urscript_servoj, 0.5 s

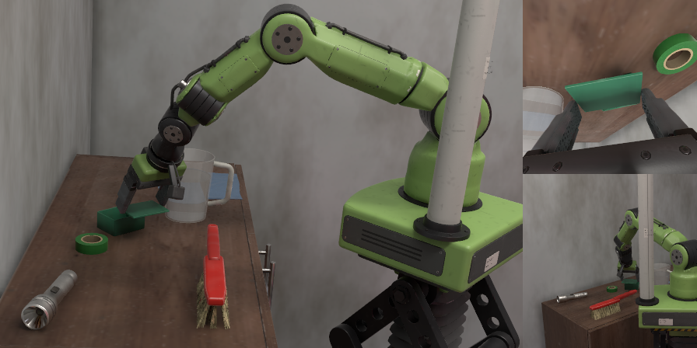R joints -42 64 -6 80 20 14 42, 528 260 81, 52 -10 -85, 18 98 0, 82. Torso joints 289. Camera -518 1204 602, 59 -75 -30, -76 -64 9
servoj([-0.7293, 1.1203, -0.1007, 1.3970, 0.3424, 0.2434, 0.7366])
rq_move(33)
set_torso([0.289])

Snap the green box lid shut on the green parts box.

servoj([-0.5994, 1.2592, -0.1503, 1.0227, 0.1921, 0.4016, 0.5259])
rq_move(60)
